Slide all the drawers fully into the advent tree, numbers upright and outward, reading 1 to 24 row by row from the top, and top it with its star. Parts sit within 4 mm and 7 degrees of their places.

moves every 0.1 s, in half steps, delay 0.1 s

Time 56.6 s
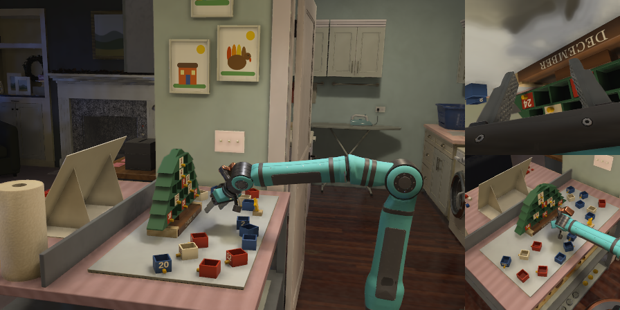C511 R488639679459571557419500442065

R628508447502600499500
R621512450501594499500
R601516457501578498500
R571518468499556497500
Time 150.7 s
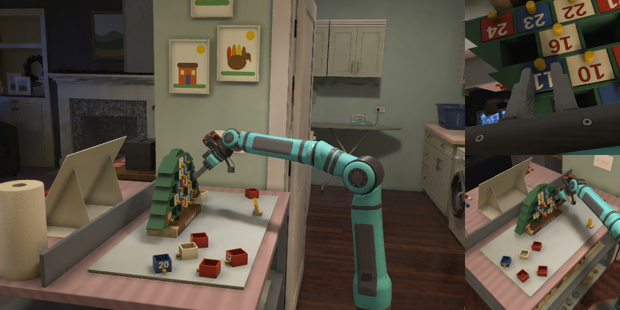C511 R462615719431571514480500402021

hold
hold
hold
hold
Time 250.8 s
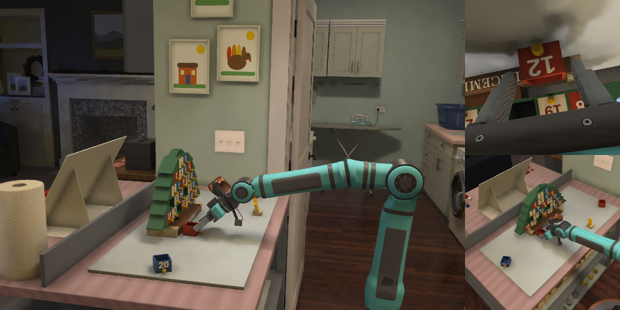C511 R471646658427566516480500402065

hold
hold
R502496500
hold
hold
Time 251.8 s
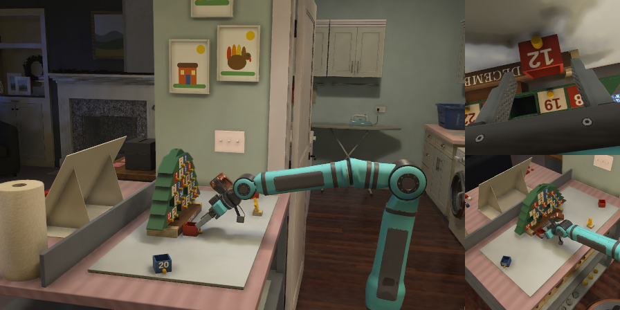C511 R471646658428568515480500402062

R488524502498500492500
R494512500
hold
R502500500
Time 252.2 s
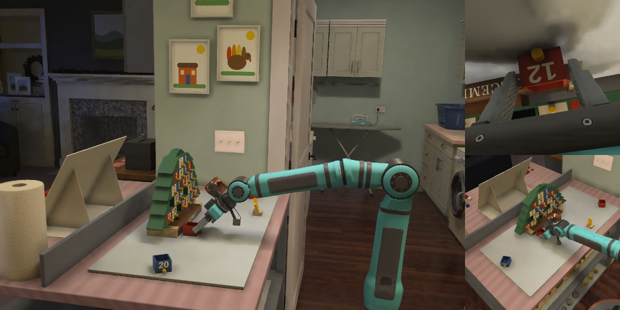C511 R469651658431571515480500402059

R502498500500500500486
hold
hold
hold
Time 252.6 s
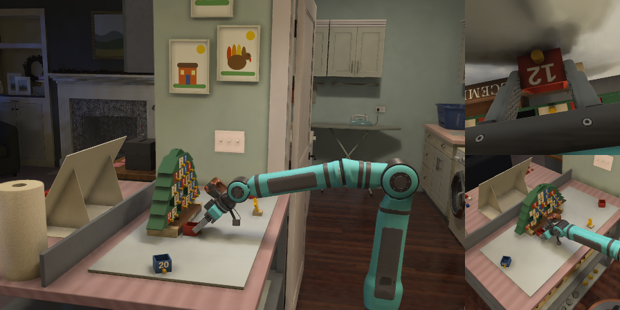C511 R469651658431571515480500402050

hold
R502498500500500500493
R502498500500500500504
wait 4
R502486494
R500472488
R497446478
R493424472
R487402472
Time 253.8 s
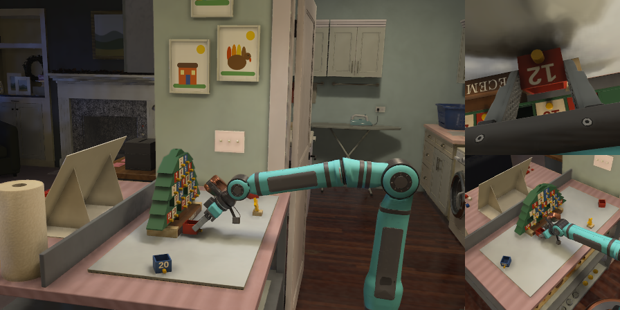C511 R468646656431571515479500402050

R483392477
R478402487
R476420497
R480450503
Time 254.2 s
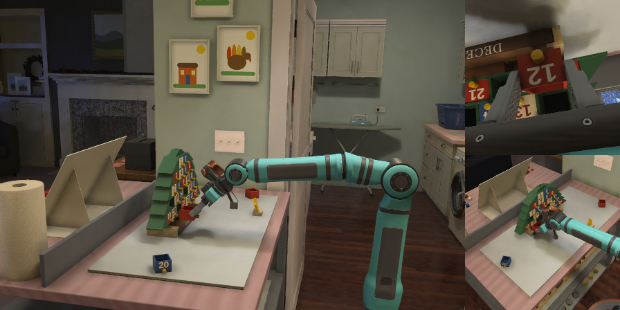C511 R465629653431571515479500402050

R484472503
hold
R496494500
hold
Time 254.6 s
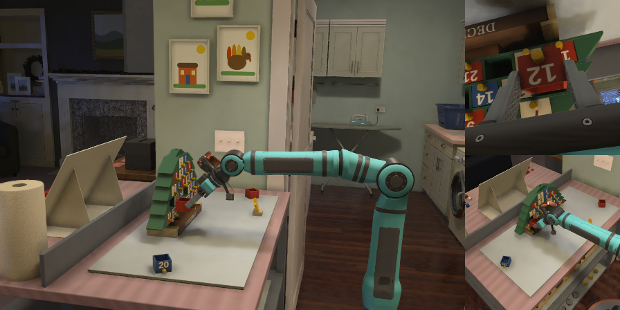C511 R462625653431571514480500402050

hold
hold
R492498504
R482498507
R474500507
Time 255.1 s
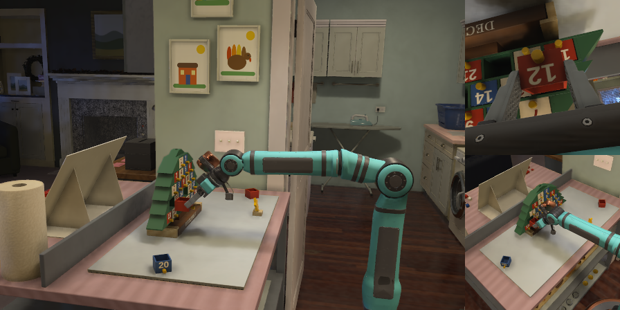C511 R461625654431571514480500402050

R474500507
R478498505
R480496505
R474496505
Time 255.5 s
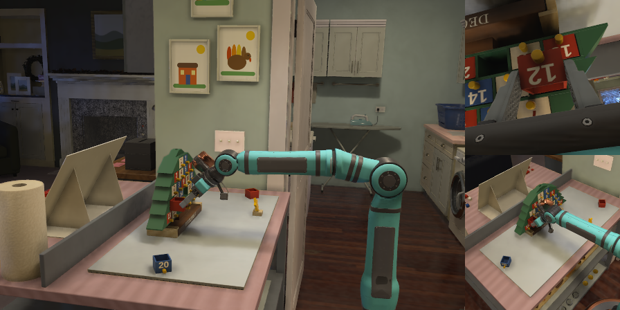C511 R457625655431571514480500402050

R466498507
R460498508
R464498509
R478496505
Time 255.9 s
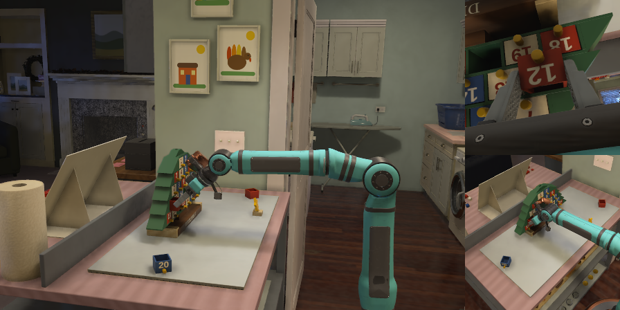C511 R450625656431571514480500402050

hold
hold
hold
hold
R502498500500500500510
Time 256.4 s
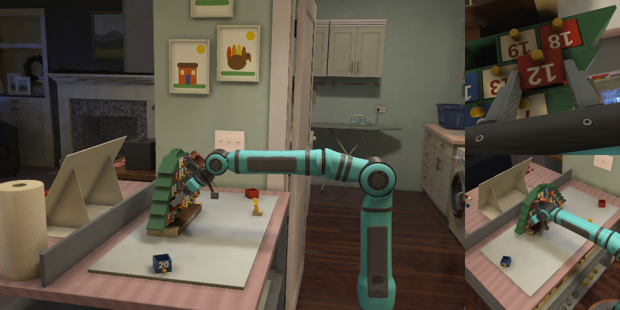C511 R449625656431571515480500402050

R502498500500500500508
hold
hold
R506498498
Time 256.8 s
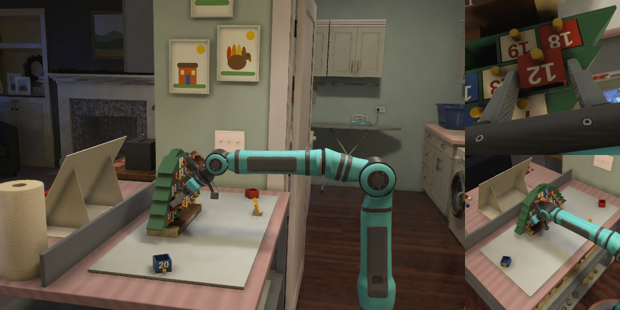C511 R449625656431571515480500402058

R518500497
R532502493
R536500493
R528500495
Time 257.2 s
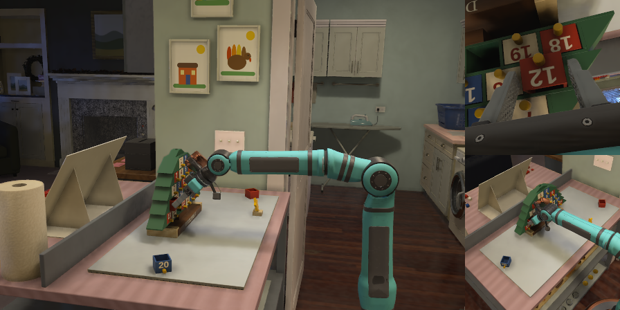C511 R452626656431571515480500402058

R516498497
R506498498500500500463
R500498500
R496498502
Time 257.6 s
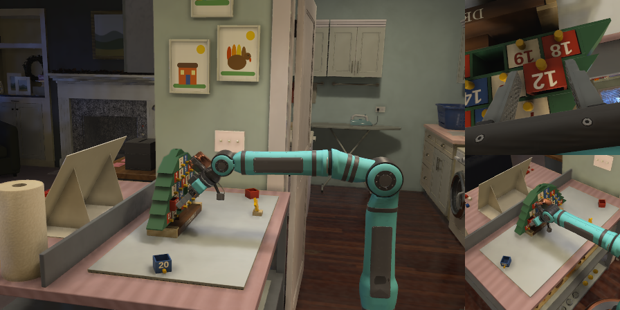C511 R454626655431571515480500402031

R486498503
R476498505
R472498505
R474498505
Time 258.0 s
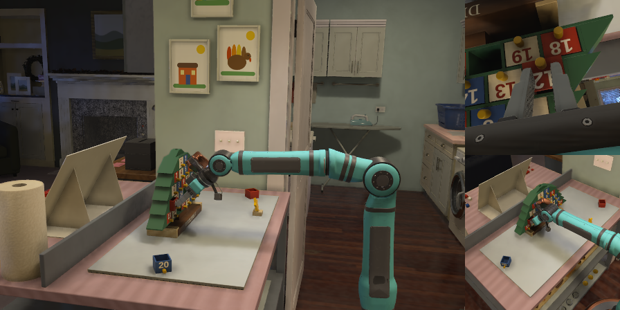C511 R450626656431571515480500402021

R482498505
R488496504
hold
hold
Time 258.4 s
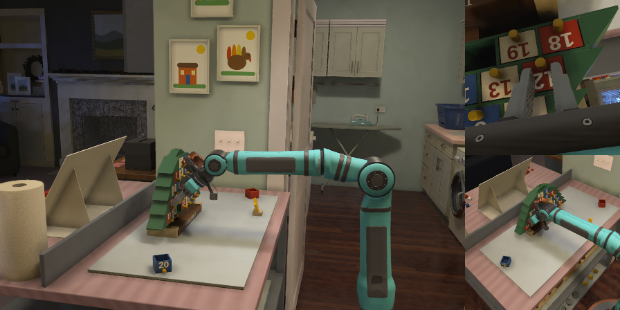C511 R448626657431571515480500402021

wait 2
R514498499500504500500
R528498501500506500504
R552500514500512500500
R569502534500516500511
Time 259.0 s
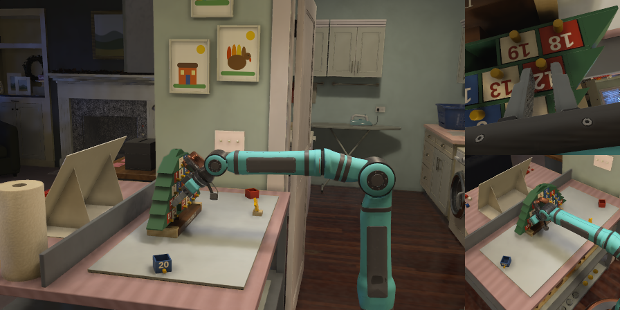C511 R450626657432571516477500403025

R582508565500520500500
R588508590500524500508
R587512614500526498500
R584512626500528498508
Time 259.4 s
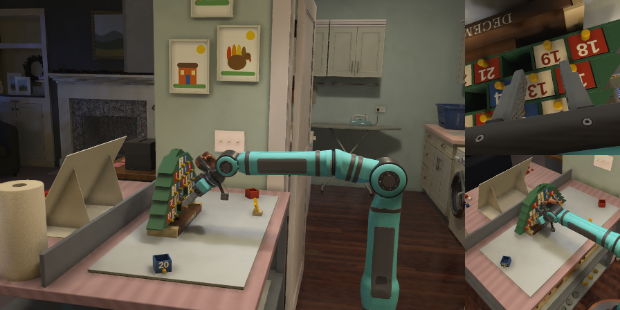C511 R463627667434571524466500406040

R582514634500528498500
R581514635500528498507
R581514637500528498500
R580514635500528498507
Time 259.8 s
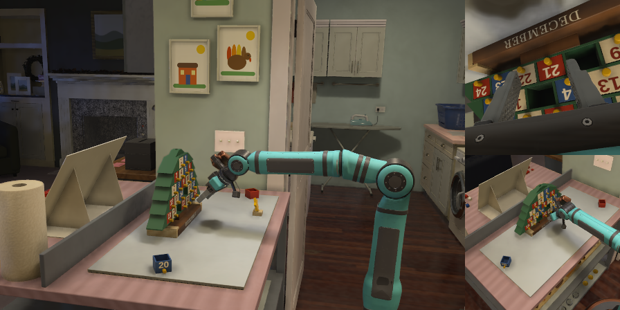C511 R475629686438572532454499411055

R582514635501528498500
R582514636501528497503
R582512637501528497500
R583514637499528498500
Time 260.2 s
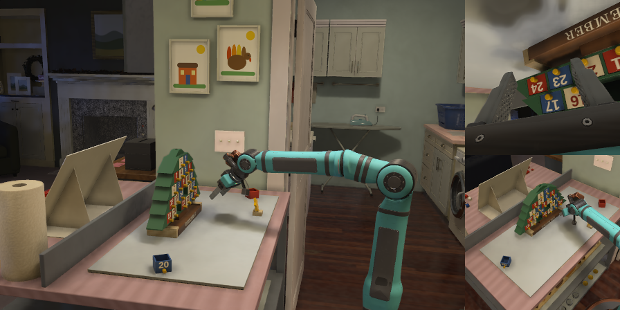C511 R489632712445573542439500421065

R582514636499528498500
R582514636501528497500
R581514636501528497500
R581514635501528497500
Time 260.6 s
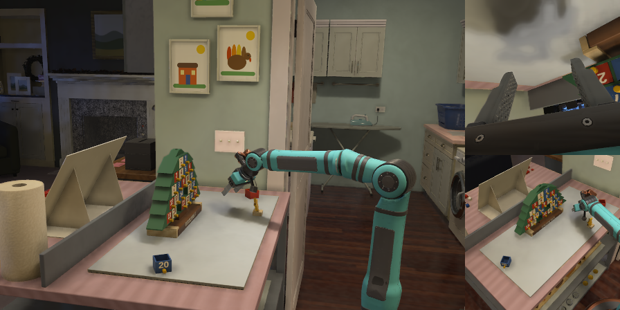C511 R503635734453573549428500431065

R582512635499528498500
R580512637499526498500
R581514637500526497500
R580516634502526499500
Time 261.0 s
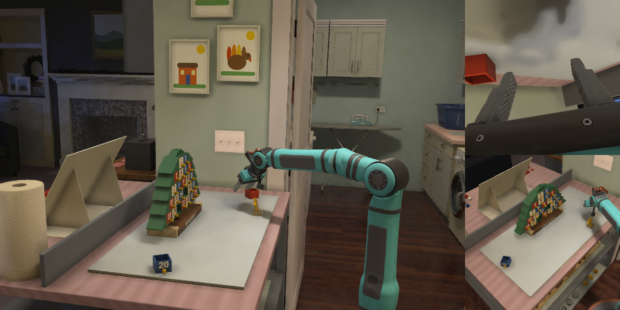C511 R516638757461574555418499442065

R572518620502526499500
R560520600500522500500
R544518572501516499500
R528514546501510499500
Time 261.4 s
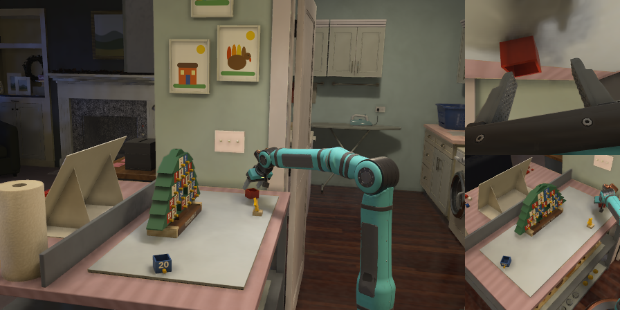C511 R526641775468574559412500453065

R515508522
hold
hold
hold
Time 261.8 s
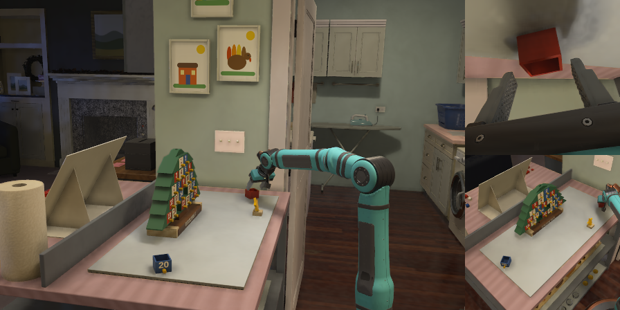C511 R530643781471574560410500457065

hold
hold
hold
R501498496
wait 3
R499502502
R495510509
